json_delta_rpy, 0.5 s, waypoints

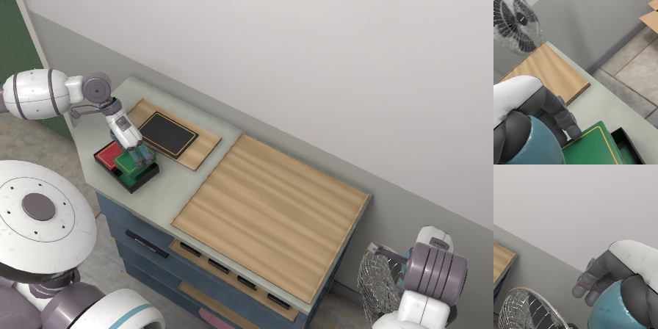R 566 -591 1317, 0 0 -100, 100 0 0, 76, tips 22 10 153, 30 107 155, 6 106 155. L 559 291 970, 4 -1 -100, 8 100 -1, 62, tips 20 -16 153, 30 -96 154, 6 -100 155. Base. Camera 6 -549 2267, 47 33 -81, 61 -79 3

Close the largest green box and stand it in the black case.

{"right": {"position": {"x": -0.5, "y": 0.1, "z": 0.3}, "thumb": {"thumb_x": 0.2, "thumb_y": -0.4, "thumb_z": 0.0}, "index": {"index_x": 0.0, "index_y": -0.2, "index_z": 0.3}, "middle": {"middle_x": 0.0, "middle_y": -0.2, "middle_z": 0.0}}, "left": {"position": {"x": -13.0, "y": -0.7, "z": -36.7}, "rotation": {"roll": 0.0, "pitch": 0.0, "yaw": -1.0}, "grip": 0.40, "thumb": {"thumb_x": 1.8, "thumb_y": -20.1, "thumb_z": -2.5}, "index": {"index_x": -0.1, "index_y": 10.3, "index_z": -1.4}, "middle": {"middle_x": 0.0, "middle_y": 8.1, "middle_z": -1.6}}}
